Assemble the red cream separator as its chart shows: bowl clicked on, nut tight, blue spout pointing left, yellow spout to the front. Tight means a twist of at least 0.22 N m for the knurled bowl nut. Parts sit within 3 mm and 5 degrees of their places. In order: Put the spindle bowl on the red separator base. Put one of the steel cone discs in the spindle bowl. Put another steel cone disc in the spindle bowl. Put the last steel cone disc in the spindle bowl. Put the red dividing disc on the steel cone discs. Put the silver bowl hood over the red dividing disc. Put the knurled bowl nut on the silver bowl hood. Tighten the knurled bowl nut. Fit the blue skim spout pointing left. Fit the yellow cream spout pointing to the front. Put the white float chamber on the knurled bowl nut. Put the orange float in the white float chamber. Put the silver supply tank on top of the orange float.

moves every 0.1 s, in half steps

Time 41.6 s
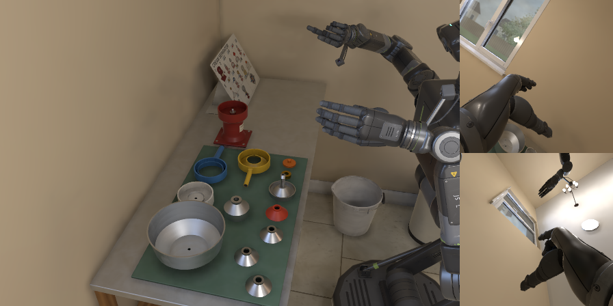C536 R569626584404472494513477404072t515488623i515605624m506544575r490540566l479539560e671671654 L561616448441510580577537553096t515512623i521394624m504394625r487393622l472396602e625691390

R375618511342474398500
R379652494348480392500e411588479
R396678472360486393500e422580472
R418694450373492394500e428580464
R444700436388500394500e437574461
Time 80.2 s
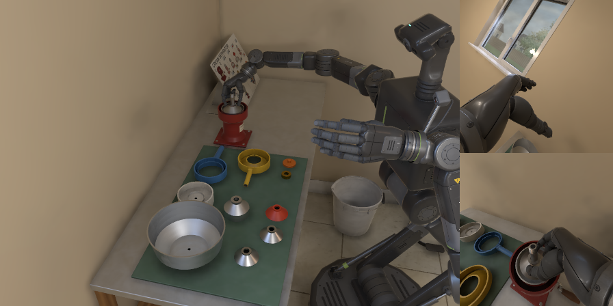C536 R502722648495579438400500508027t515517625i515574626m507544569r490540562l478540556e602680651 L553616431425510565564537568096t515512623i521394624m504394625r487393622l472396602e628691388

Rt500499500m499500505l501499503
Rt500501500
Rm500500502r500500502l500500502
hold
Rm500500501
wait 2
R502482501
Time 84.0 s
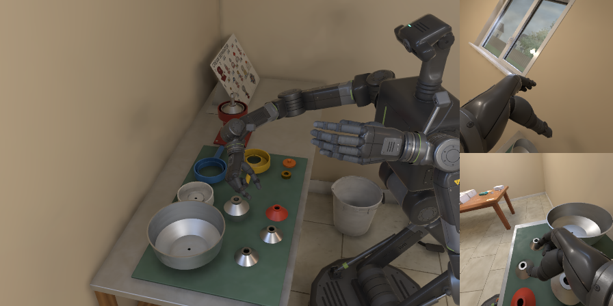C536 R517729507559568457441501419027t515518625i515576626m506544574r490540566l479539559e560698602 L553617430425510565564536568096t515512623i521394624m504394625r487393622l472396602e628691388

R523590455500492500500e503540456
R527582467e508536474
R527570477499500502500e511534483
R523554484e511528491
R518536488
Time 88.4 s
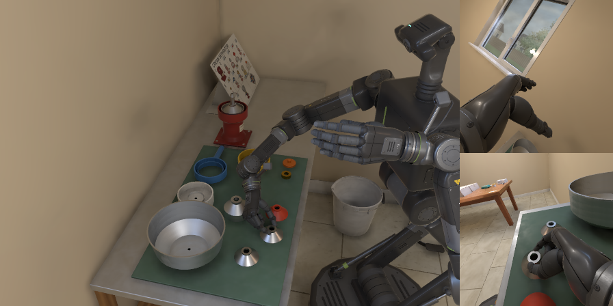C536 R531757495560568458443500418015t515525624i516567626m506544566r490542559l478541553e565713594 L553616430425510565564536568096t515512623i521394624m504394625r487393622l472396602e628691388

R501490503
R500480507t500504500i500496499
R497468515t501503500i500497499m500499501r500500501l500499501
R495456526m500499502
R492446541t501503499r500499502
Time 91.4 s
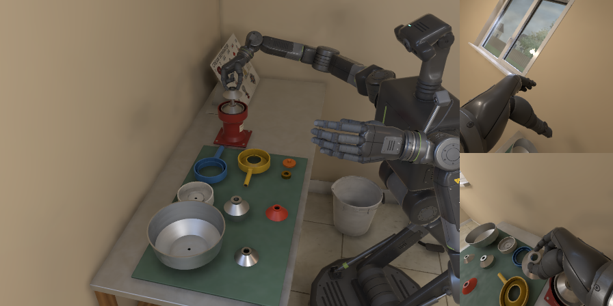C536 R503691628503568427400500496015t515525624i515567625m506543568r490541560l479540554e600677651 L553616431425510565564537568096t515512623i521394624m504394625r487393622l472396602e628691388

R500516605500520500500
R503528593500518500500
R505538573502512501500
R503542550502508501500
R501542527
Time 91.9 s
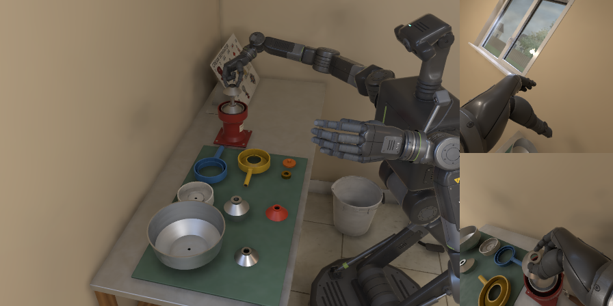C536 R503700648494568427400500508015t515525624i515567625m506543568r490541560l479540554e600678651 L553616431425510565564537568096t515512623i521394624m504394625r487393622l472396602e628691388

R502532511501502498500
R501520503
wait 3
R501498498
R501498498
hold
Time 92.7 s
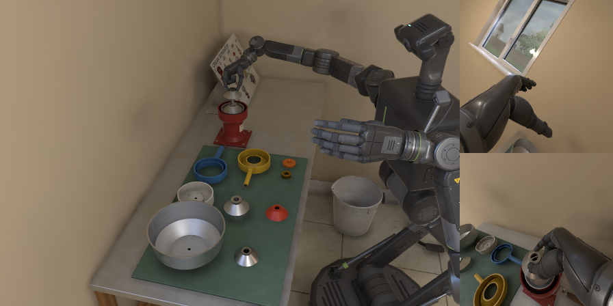C536 R503704649494568427400500508015t515525624i515567625m506543568r490541560l479540554e600679651 L553616431425510565564537568096t515512623i521394624m504394625r487393622l472396602e628691388

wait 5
R499498494
hold
hold
hold
hold
R499502497
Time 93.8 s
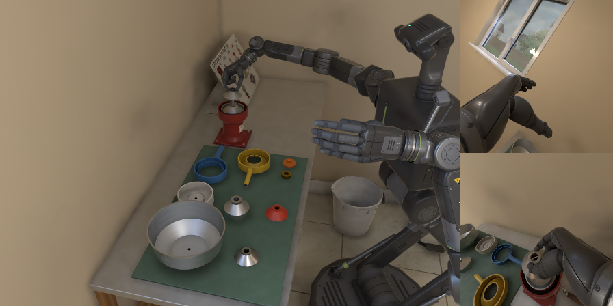C536 R503705648494568427400500508015t515525624i515567625m506543568r490541560l479540554e600679651 L553616431425510565564537568096t515512623i521394624m504394625r487393622l472396602e628691388

R498506496
R498510496
R498508496
R498508496
R498508496
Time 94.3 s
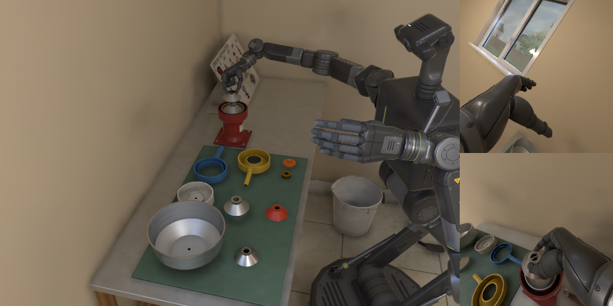C536 R502707648494568427400500508015t515525624i515567625m506543568r490541560l479540554e600680650 L553616431425510565564537568096t515512623i521394624m504394625r487393622l472396602e628691388

R499508497
R499508497e502494501
R501506498
R501504498
hold
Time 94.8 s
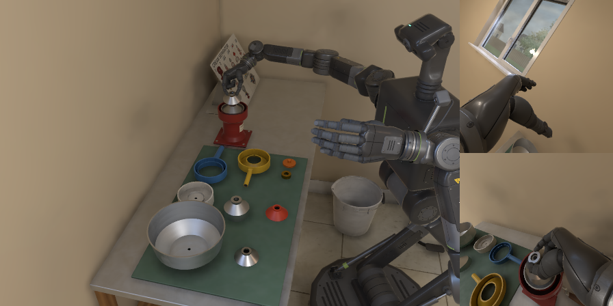C536 R503709648494568427400500508015t515525624i515567625m506543568r490541560l479540554e600680650 L553616431425510565564537568096t515512623i521394624m504394625r487393622l472396602e628691388

hold
R499500497
hold
R498502499
R500516500
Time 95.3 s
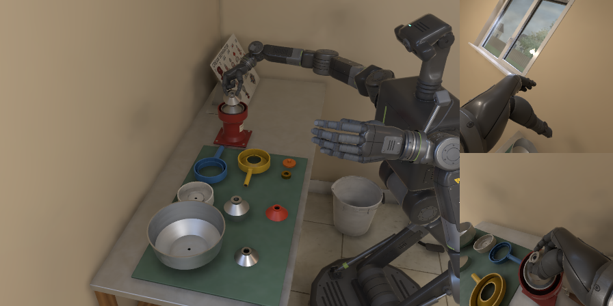C536 R502710647494568427400500508015t515525624i515566625m506543568r490541560l479540554e600680650 L554616431425510565564537568096t515512623i521394624m504394625r487393622l472396602e628691388

R501532498
R499542497
R500552500t496505499
R499550504t493506499i501494499
R500546507t494508499i500493499m500500499r500500499
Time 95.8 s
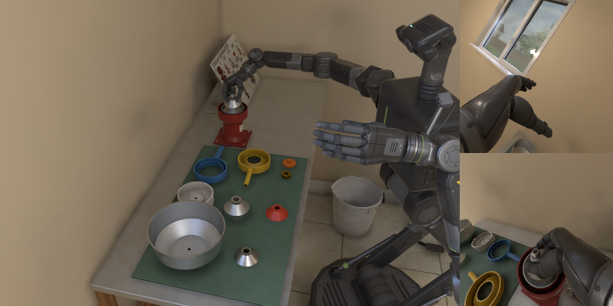C536 R502717646494568427400499508017t521523624i516567625m506544568r490541560l479540554e599683650 L554616430425510565563536568096t515512623i521394624m504394625r487393622l472396602e629691388

Ri500492498m500501498r500501499l500500499
Rt494509498i500492498r500501498
R502522508m500501498l500501498
hold
Rr500500499
R497502505500500500500
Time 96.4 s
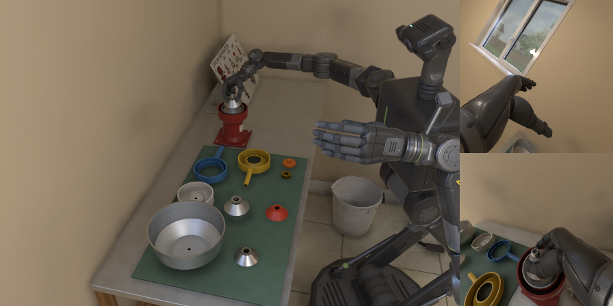C536 R502717646493567426400499508017t523524624i516567625m506545565r490542558l478541552e599683650 L554616430425510565564536568096t515512623i521394624m504394625r487393622l472396602e628691388

hold
hold
Rm500500499
hold
R499500502500500500500
hold
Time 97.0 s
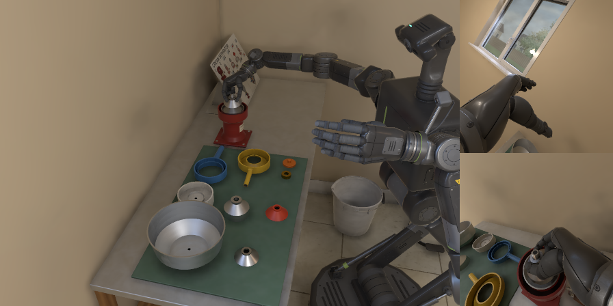C536 R502717646493567426400499508017t520523624i516566625m506545564r490542558l478541552e599683650 L554616431425510565564537568096t515512623i521394624m504394625r487393622l472396602e628691388

hold
hold
R500500500500500500500t498509499i500495499
hold
R499500502
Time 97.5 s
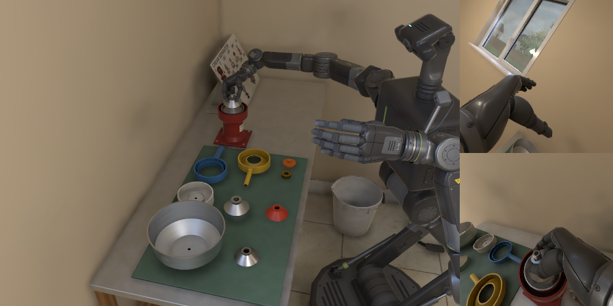C536 R502716645493566425400499508014t519525625i516564625m506545564r490542558l478541552e599683650 L554616431425510565564537568096t515512623i521394624m504394625r487393622l472396602e628691388

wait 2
Rt499503499i500498499
Rt500499500i500501500
hold
Rt500498500i500502500
Rt499498500i500503500
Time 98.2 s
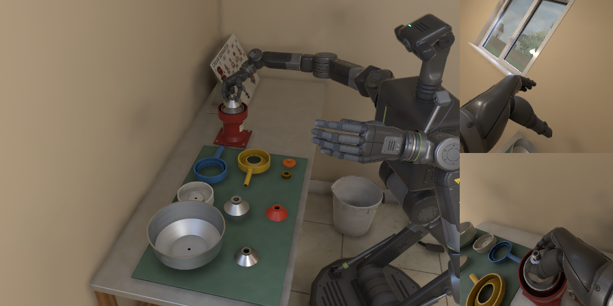C536 R501717645493566425400499508017t520523625i516566625m506545564r490542558l478541552e599683650 L553616431425510565564537568096t515512623i521394624m504394625r487393622l472396602e628691388

Rt499496500i500505500
Rt496493500i499510501m500499504r500500502l500498502
Rt494493500i499510501m500500506l500498503
Ri499506500m500500506r500498506l500499502
Rt498500500i500501500m500500506r500499505l500500502
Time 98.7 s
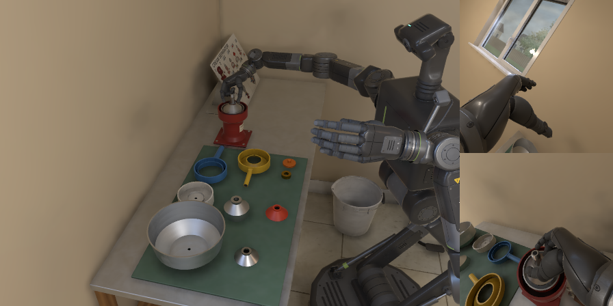C536 R501717646493566426400499508030t515516625i515576625m506544570r490541562l478540555e599683650 L553616431425510565564537568096t515512623i521394624m504394625r487393622l472396602e628691388

Rt500502500r500499505
Rm500499503l500500502
Rr500500502
Rm500500501l500500502
hold
R503496499501500498500l501500502
R507494504505502496500
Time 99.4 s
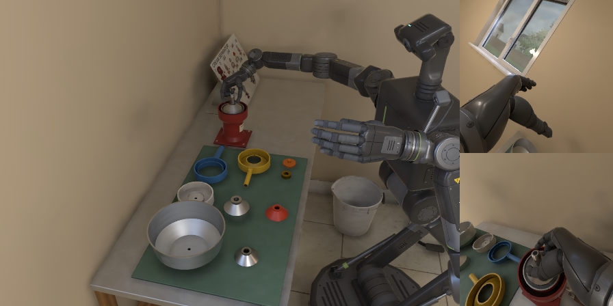C536 R502717646494567426400499508027t515518625i515576626m506544574r490541566l478540558e599683650 L553616431425510565564537568096t515512623i521394624m504394625r487393622l472396602e628691388

R512484503
R517462485503500499500l500499501
R520444458
R523436433500498500500
R524440413
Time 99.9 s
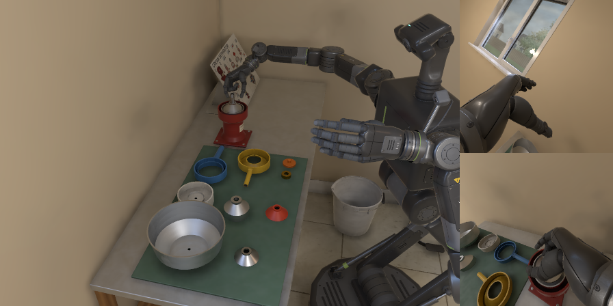C536 R506707639494568427400500508027t515518625i515576626m506544574r490540566l479539560e608677654 L553616431425510565564537568096t515512623i521394624m504394625r487393622l472396602e628691388

R524452398500496500500
R525466394
R521480392498496499500
R518490390498496499500
R515502387497496501500
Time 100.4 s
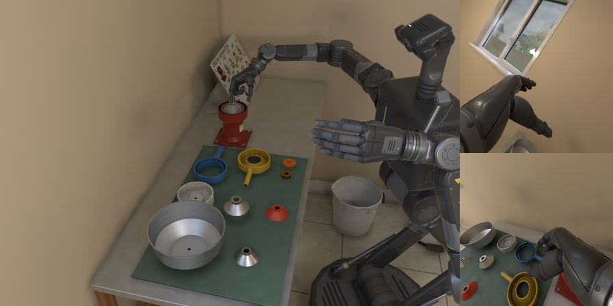C536 R512699612497568427400501505027t515518625i515576626m506544574r490540566l479539560e615673656 L554616431425510565564537568096t515512623i521394624m504394625r487393622l472396602e628691388

R515510387499496502500
R514518389500496500500
R511522390498496499500
R508530390498496499500
R505534391500496500500e455522485
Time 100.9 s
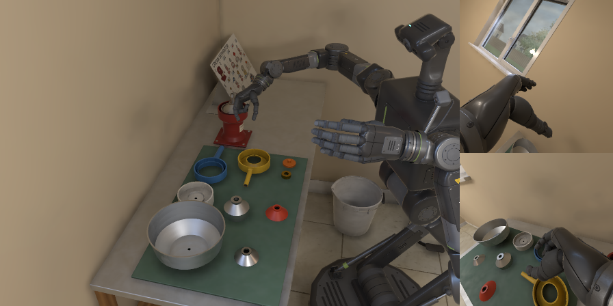C536 R515705583499568426400501502027t515518625i515576626m506544574r490540566l479539560e610677654 L554616431425510565564537568096t515512623i521394624m504394625r487393622l472396602e628691388

R504536392500496500500
R503538394500496500500
R504544397500496500500
R500544399500496500500
R499548401498496499500
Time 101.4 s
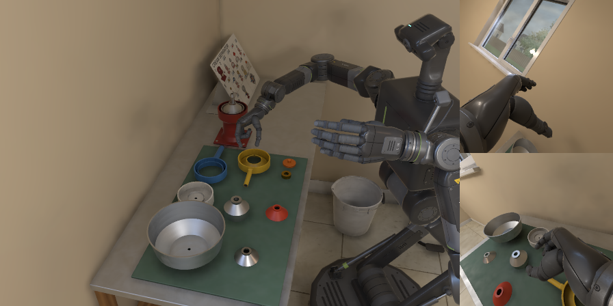C536 R516715556502568427400501497027t515518625i515576626m506544574r490540566l479539560e595685647 L553616431425510565564536568096t515512623i521394624m504394625r487393622l472396602e628691388

R497548400
R497550400500498500500
R494550400499496502500
R493552402
R493552402500498500500e452554427
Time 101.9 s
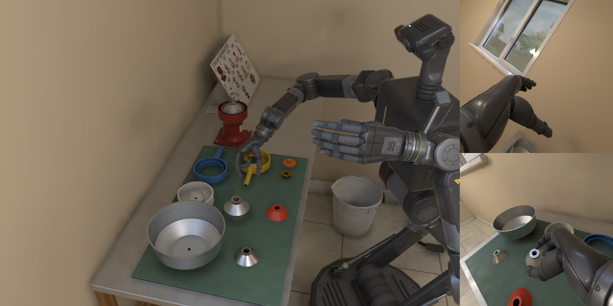C536 R515729530505567426400501494027t515518625i515576626m506544574r490540566l479539560e581700632 L553616431425510565564536568096t515512623i521394624m504394625r487393622l472396602e628691388

R493552402500498500500e455550422
R490552402500498500500
R490552402500498500500
R489550404500498500500
R489548404
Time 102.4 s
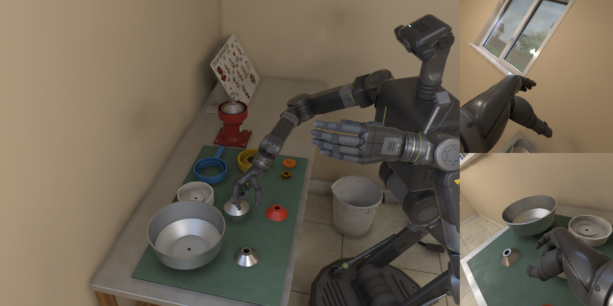C536 R512742504507567426400502492027t515518625i515576626m506544574r490540566l479539560e571712611 L553616430425510565564536568096t515512623i521394624m504394625r487393622l472396602e628691388

R488546406
R489542418e486526416
R490536436
R492528454
R497522472
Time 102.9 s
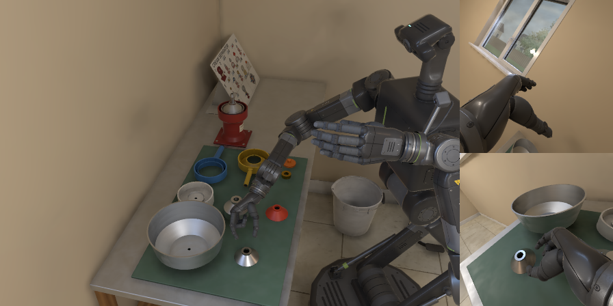C536 R509753484508567426400502491027t515518625i515576626m506544574r490540566l479539560e568719591 L553617430425510565564536568096t515512623i521394624m504394625r487393622l472396602e628691388

R501510488
R501500498499500502500
hold
hold
hold
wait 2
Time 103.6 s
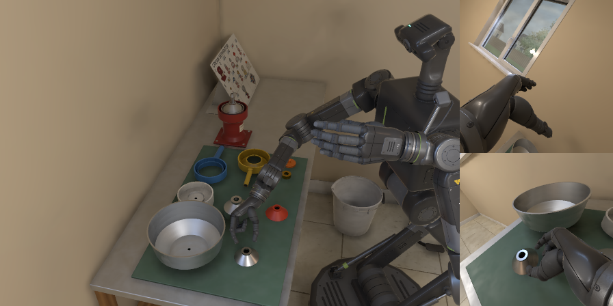C536 R509755482507567426400501491027t515518625i515576626m506544574r490540566l479539560e568720589 L553616430425510565564536568096t515512623i521394624m504394625r487393622l472396602e628691388

hold
hold
R502498504
R503498507
hold
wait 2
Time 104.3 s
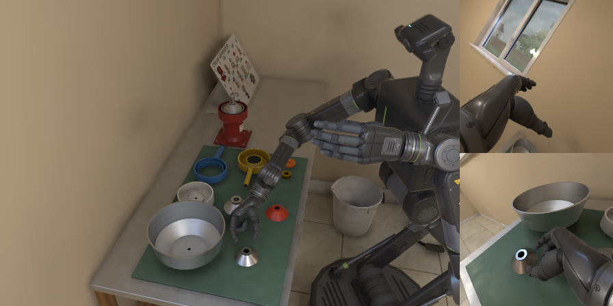C536 R509755483507567426400501491027t515518625i515576626m506544574r490540566l479539560e569720590 L553616430425510565564536568096t515512623i521394624m504394625r487393622l472396602e628691388

R502498487
R502498472497500501500
R502500465494500501500
R502506465
R502510472496500499500
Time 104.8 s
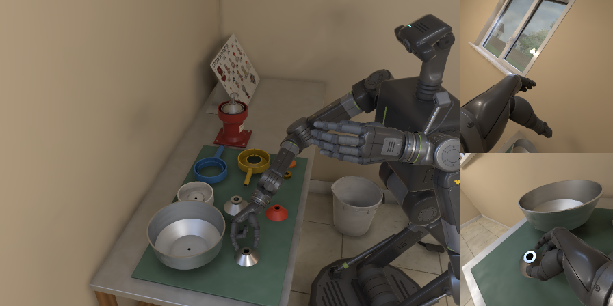C536 R509756475507565424400501491027t515518625i515576626m506544574r490540566l479539560e569722584 L553617430425510565564536568096t515512623i521394624m504394625r487393622l472396602e628691388

R502510479
hold
hold
hold
R502498501t500503500i500497500
Rt500506500i500495500
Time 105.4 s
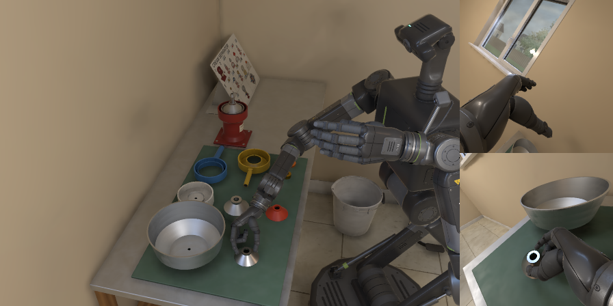C536 R509757473507564424400501491025t515519625i515574626m506544574r490540566l479539560e569723581 L553616430425510565564536568096t515512623i521394624m504394625r487393622l472396602e628691388

Ri500495500
Rt500505500i500495500
Rt500505500i500495500
Rt500505500i500494500
Rt500503499i500497499
Rt500505498i501495498m500500498r500500498l500501498
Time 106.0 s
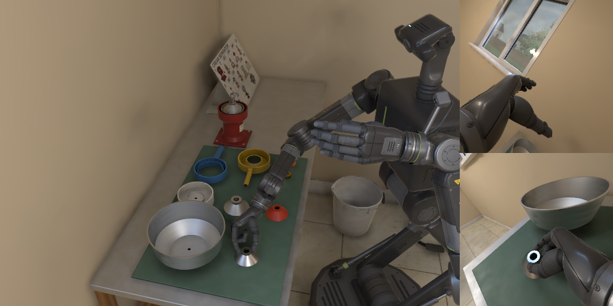C536 R509757473507564424400501491017t515524625i515569626m506544574r490540566l479539560e569723581 L553616430425510565564536568096t515512623i521394624m504394625r487393622l472396602e628691388

Rm500500497r500500497l501500497
Rt500507499i500494499
Rm500500497r500500497l501500498
Rm500500497l500501498
Rt501506499
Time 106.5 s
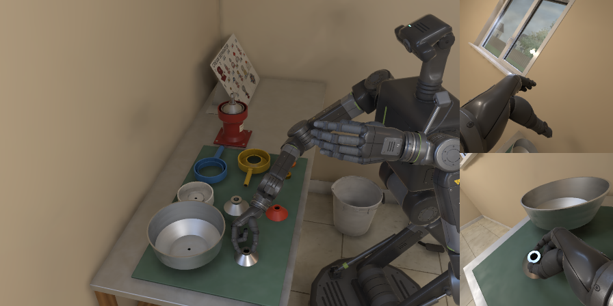C536 R509757473507564424400500491016t515525625i515569625m507544569r490540562l479540556e569723581 L553616430425510565564536568096t515512623i521394624m504394625r487393622l472396602e628691388

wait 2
R501498503
R501496503i501493499r499501499
Rt501507499m500500499l500500499
R502490501t501506499r500501498
R506480502i501494499r500500499
R508466506i500494499
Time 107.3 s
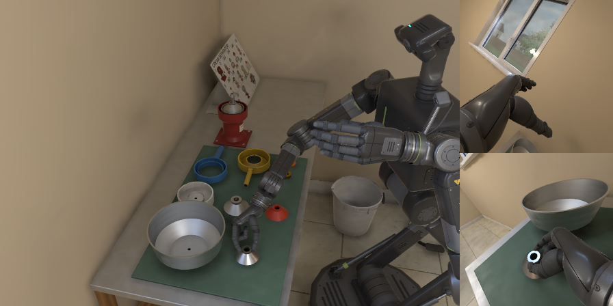C536 R510754473507564424400501491016t515526625i515568626m507544568r490541560l478540554e569723581 L553617430425510565564536568096t515512623i521394624m504394625r487393622l472396602e628691388

R512452511e491486518
R513440523e487480530
R515432536500500500500e488476543
R510428554e491472557
R507422572500502500500e494466568
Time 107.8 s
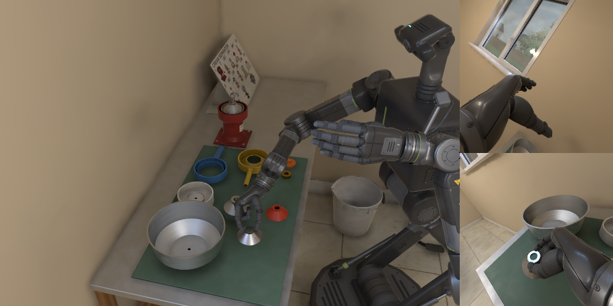C536 R513738482506564424400500492016t515526625i515568626m507544568r490541560l478540554e567718591 L553616430425510565564536568096t515512623i521394624m504394625r487393622l472396602e628691388

R504428584e499464578
R501432592500502500500t501507498i501492498e504460582
R498440597t501508498m500500499r500501499e511458584
R496442600500502500500i502491498m500501498r500501498l500501499e519456584
R495450602e524456583
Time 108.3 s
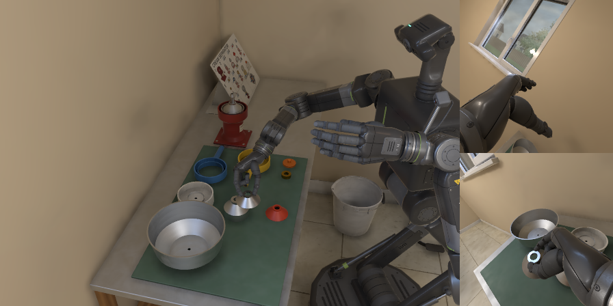C536 R512722506504565424400500495016t515526624i515568626m507544566r490542559l478541554e569708612 L553616430425510565564536568096t515512623i521394624m504394625r487393622l472396602e628691388

R495452605498502499500m500501498l500501498e530456582
R493456608498504499500e537456582
R493460608500504500500e543454576
R493464608t501507499i500492498
R490464609500502500500t501505500i500494499m500499501l501500501
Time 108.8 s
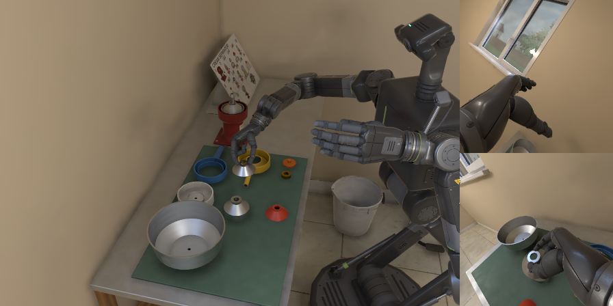C536 R510712534502564424400500497016t515526624i515568626m507545565r490542558l478541552e579696632 L553616431425510565564536568096t515512623i521394624m504394625r487393622l472396602e628691388

R492468610500504500500m500499502r500500501l501499502
R492470610500504500500t501506499r500500502
R491474612500504500500m500500502
R491476612498504499500
R492478610500504500500
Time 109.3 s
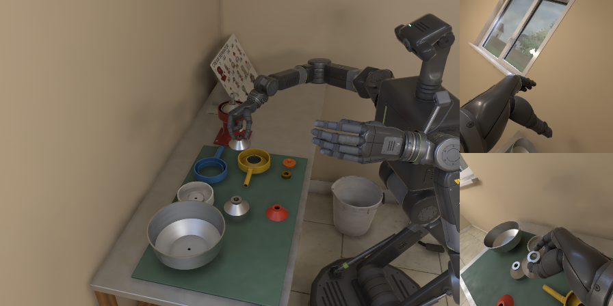C536 R508706562499564423400500501016t515526625i515568626m507544567r490542560l479540554e593687646 L553616431425510565564536568096t515512623i521394624m504394625r487393622l472396602e628691388

R492480610500504500500
R492484610
R494484611501504498500
R494486611
R494486611500504500500
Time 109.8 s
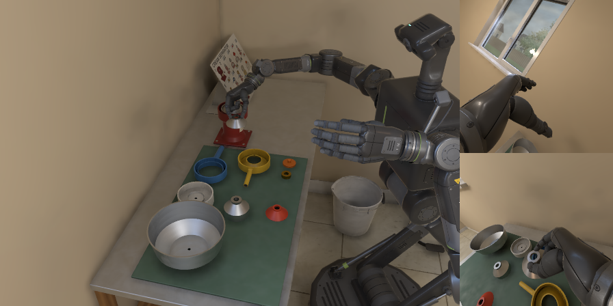C536 R506702591497565424400501505016t515526625i515568626m507544567r490542560l479540554e604681652 L553616431425510565564537568096t515512623i521394624m504394625r487393622l472396602e628691388

R493490613
R494492614500504500500
R495496612
R495498612500504500500
R496502610
